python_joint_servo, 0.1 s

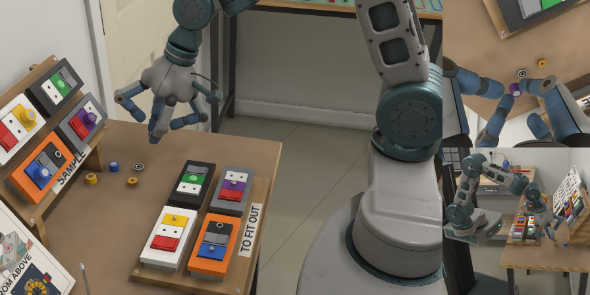R joints 74 -84 19 103 -13 40 -21, 548 -23 936, 27 22 -94, 71 61 35, 48, tips 0 -33 129, 18 0 160, 0 34 127, -18 0 160. Torso joints 550. Base. Camera 37 584 1453, 41 -70 -58, -86 -51 0
arm.servo_j([1.291, -1.458, 0.327, 1.789, -0.224, 0.701, -0.366])
arm.gripper.move(0.048)
arm.move_thumb(0.000, -0.033, 0.129)
arm.move_index(0.018, 0.000, 0.160)
arm.move_middle(0.000, 0.034, 0.127)
arm.move_ring(-0.018, 0.000, 0.160)
torso.move(0.550)
base.move(0.000, 0.000, 0.000)

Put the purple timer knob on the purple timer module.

arm.servo_j([1.341, -1.474, 0.277, 1.856, -0.312, 0.723, -0.496])
arm.move_index(0.015, 0.000, 0.159)
arm.move_middle(0.000, 0.033, 0.128)
arm.move_ring(-0.015, 0.000, 0.159)
